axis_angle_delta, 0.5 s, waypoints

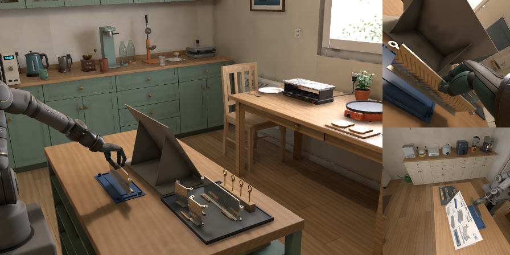R 474 234 116, 16 -3 -99, 98 -8 16, 0, tips 12 32 104, 18 43 106, 3 45 105. Base. Camera 66 -1125 716, 45 84 -31, 87 -48 -4

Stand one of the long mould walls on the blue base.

position: -2.7 7.1 -2.5; rotation: -0.20 -0.80 -0.56 1.4; gripper: 0.0; thumb: 0.1 0.9 -0.3; index: -0.1 -0.6 -0.2; middle: 0.0 -0.2 -0.1
base: 0.0 0.0 0.0
